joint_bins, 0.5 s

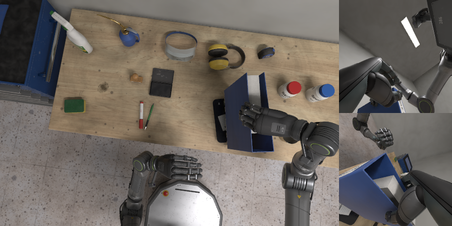R joints 64 19 96 64 -110 -55, 707 -105 325, 49 8 -87, -16 99 0, 66, tips 18 14 148, 26 98 149, 5 99 149, -14 99 145, -32 99 130. L joints 11 9 118 127 -60 -65, 463 74 252, 7 -100 0, 3 1 -100, 24, tips 18 -35 148, 25 -76 150, 5 -77 149, -15 -77 145, -33 -79 130. Torso joints 756. Camera 569 208 1170, 12 0 -99, 13 -99 1

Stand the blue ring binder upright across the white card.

123 126 130 125 129 125 114 128 128 128 128 128 128 128 128 128 128 128 128 128 128 128 128 128 128 128 128 128 52 128 128 128 128 128 128 128 128 128 128 128 128 128 128 128 128
